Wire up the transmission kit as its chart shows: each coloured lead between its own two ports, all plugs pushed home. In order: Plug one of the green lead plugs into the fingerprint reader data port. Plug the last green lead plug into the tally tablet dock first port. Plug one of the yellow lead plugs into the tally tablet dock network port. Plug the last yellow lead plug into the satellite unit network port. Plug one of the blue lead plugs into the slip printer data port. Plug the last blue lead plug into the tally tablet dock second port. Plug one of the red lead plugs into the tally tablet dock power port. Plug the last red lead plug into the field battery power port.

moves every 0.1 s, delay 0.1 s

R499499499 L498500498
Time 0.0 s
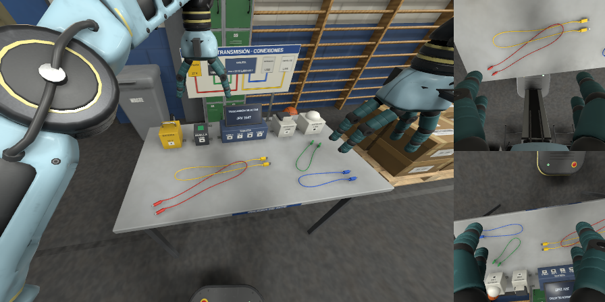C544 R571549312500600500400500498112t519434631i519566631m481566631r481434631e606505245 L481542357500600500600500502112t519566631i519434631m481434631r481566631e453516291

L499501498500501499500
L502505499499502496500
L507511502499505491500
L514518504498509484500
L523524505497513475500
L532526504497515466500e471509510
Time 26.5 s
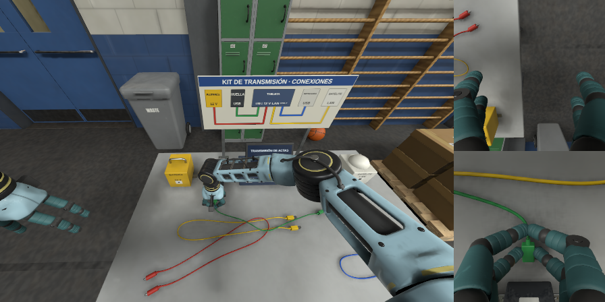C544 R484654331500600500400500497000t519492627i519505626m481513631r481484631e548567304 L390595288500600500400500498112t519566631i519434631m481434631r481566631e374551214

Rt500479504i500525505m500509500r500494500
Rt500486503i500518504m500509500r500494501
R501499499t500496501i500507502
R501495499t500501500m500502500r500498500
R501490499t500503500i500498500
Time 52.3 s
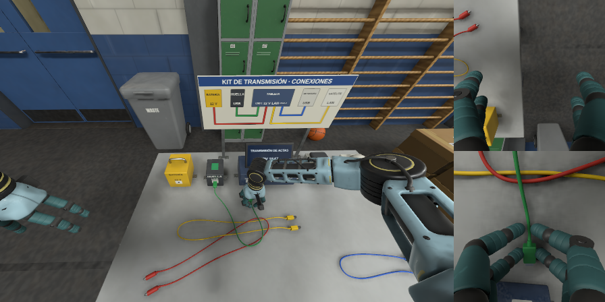C544 R524655333500600500401500483000t519492626i519502624m481514629r481486629e584565300 L390595288500600500400500498112t519566631i519434631m481434631r481566631e374551214

Ri500476482
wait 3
Rt499513492i500482487m500467478r500534478
Rt499507496i500489493m500474486r500526486
R501497499t500501499i500498498m500482492r500518492
R501488499t500495502i500507503m500491497r500509497
R501477499501501500500t500489504i500516506m500501501r500500501
R500469497504507500500m500501500r500499500
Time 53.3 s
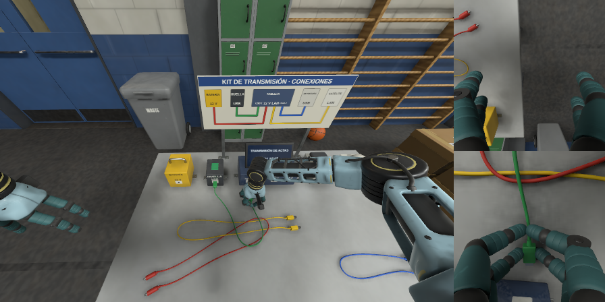C544 R524652333500600500401500484005t518486628i519508626m481515630r481485630e585563300 L390595288500600500400500498112t519566631i519434631m481434631r481566631e374551214

R499469498506512500500t500506497i500492495m500481491r500519491
R499482509506512500500t500522488i500470480m500465478r500535478
R500497520504509500500t500526485i500464473m500460471r500540471
R500507524t500516490i500477482r500539472
R500508520t500510495i500485491m500468480r500532480
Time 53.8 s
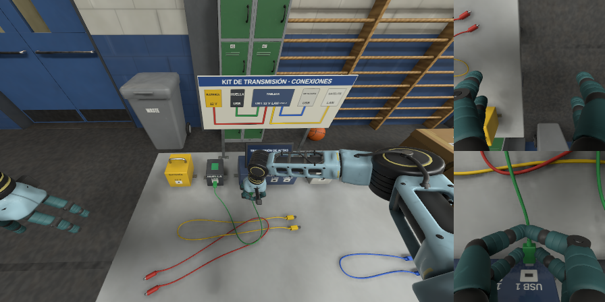C544 R523646338501600506400501497000t518492625i519501622m481513629r481486629e585561300 L390595288500600500400500498112t519566631i519434631m481434631r481566631e374551214

R500505512t500504498i500493496m500475486r500525486
Rt500498501i500502501m500484492r500516493
Rt500492503i500510504m500493497r500507497
Rt500488505i500517507m500501501r500499501
Rt500497502i500505503m500491497r500509497
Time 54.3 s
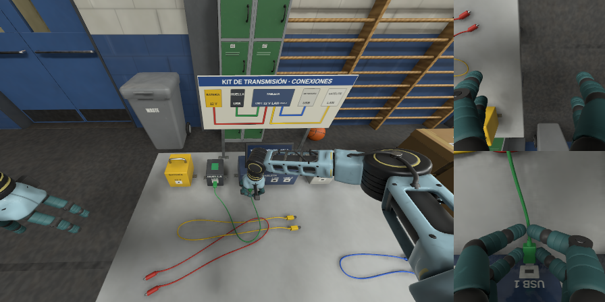C544 R523647341501600506400501497009t518484629i519510626m481515630r481485630e583562301 L390595288500600500400500498112t519566631i519434631m481434631r481566631e374551214

Rt500514494i500483491m500473486r500527486
Rt500527484i500465474m500460471r500540471
Rt500522487i500470477m500461471
Rt500512494i500483488m500465477r500534477
Rt500505497i500491494m500473484r500527484
R502499501t500499500i500499499m500481490r500519490
R502498503498500501500t500494503i500508504m500490496r500510496
